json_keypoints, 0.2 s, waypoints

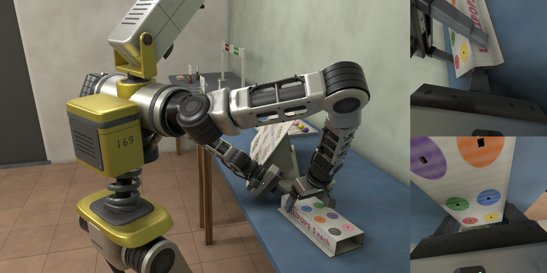R 374 -322 31, 19 39 -90, -91 42 -1, 93. L 390 -279 15, 27 -80 -53, -17 50 -85, 0. Base. Camera -472 -721 610, 68 64 -36, 68 -73 -2
{"right": {"points": [351.8, -368.8, 139.1, 425.8, -345.7, 31.4, 323.0, -298.4, 30.4]}, "left": {"points": [358.0, -182.5, 78.7, 388.6, -273.8, 6.5, 391.9, -283.9, 23.4]}, "base": [0.0, 0.0, 0.000]}

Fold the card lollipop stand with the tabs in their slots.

{"right": {"points": [355.6, -371.4, 121.6, 422.7, -346.0, 11.5, 325.2, -301.9, 14.4]}, "left": {"points": [359.5, -182.3, 69.2, 390.0, -271.1, -6.2, 393.6, -281.7, 10.4]}, "base": [0.1, 0.0, 0.000]}
